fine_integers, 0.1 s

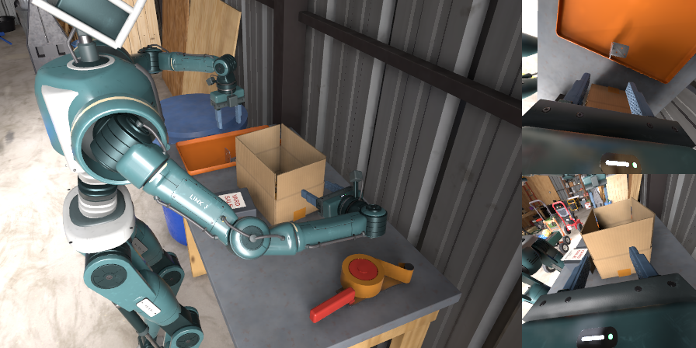R 515 -216 971, -13 97 -19, 99 13 -1, 70. L 429 263 974, 1 0 -100, 99 17 1, 65. Base. Camera 41 -947 1609, 32 76 -56, 92 -39 -1
51522,-21650,97121,-12517,-14108,-10162,6983,42910,26282,97440,20230,23963,125,6524,0,0,0

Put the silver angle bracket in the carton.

51519,-21630,97132,-12515,-14106,-10163,6983,42885,26708,96138,20279,24019,182,3524,5,-2,0
